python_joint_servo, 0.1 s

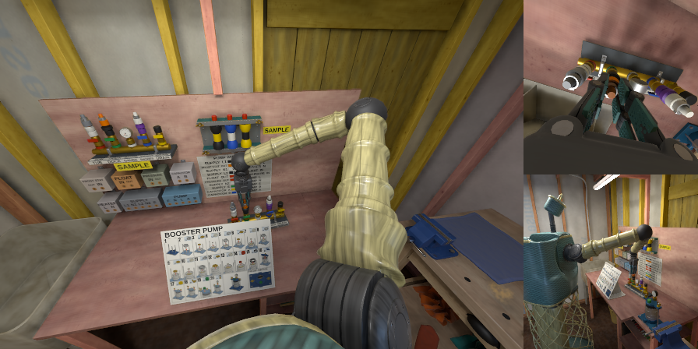R joints 143 68 15 114 -82 -62 69, 598 -501 195, -1 0 -100, -60 -80 0, 18. Torso joints 757. Base. Head -49 35. Camera 107 -68 822, 53 -62 -58, -76 -65 0
arm.servo_j([2.503, 1.180, 0.266, 1.995, -1.423, -1.085, 1.201])
arm.gripper.move(0.018)
torso.move(0.757)
base.move(0.000, 0.000, 0.000)
head.move(-0.859, 0.618)

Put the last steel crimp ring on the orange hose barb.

arm.servo_j([2.502, 1.181, 0.264, 1.997, -1.424, -1.083, 1.202])
arm.gripper.move(0.056)
head.move(-0.858, 0.619)
